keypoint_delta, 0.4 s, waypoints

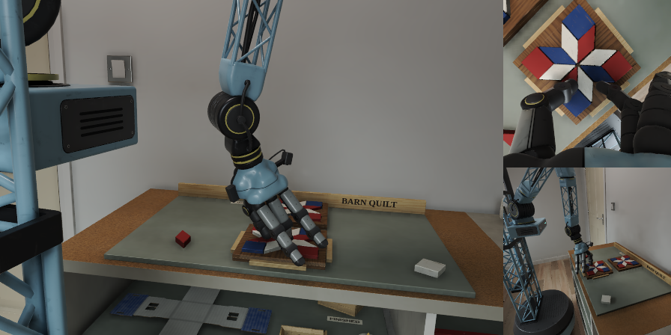R 55 332 867, 32 92 21, 56 0 -83, 32, tips 0 -29 176, 30 118 162, 0 27 178, -30 118 163. Camera 391, 1 21 98, 100 -2 0

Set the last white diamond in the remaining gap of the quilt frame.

R498480500497501503502501496t500499500i500506494m500501500r500503497
